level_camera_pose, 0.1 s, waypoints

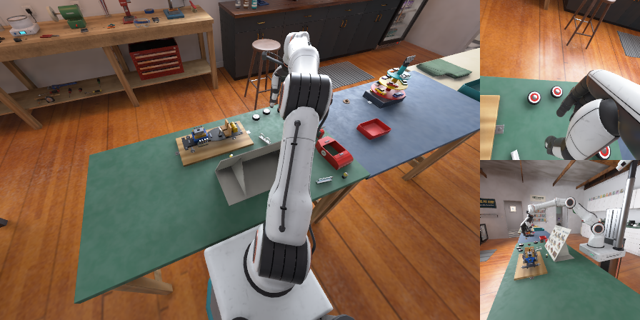R 165 564 817, -16 94 -30, 11 31 94, 26, tips 22 33 176, 22 99 178, 9 62 106, -14 57 94, -31 55 85. Base. Camera 733, 0 79 61, 100 0 0
R541641454484594470511531594026t500500500i500500500m500500500r500500500l500500500 B500500500

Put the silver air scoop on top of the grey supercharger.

R560652462491599488502512599026
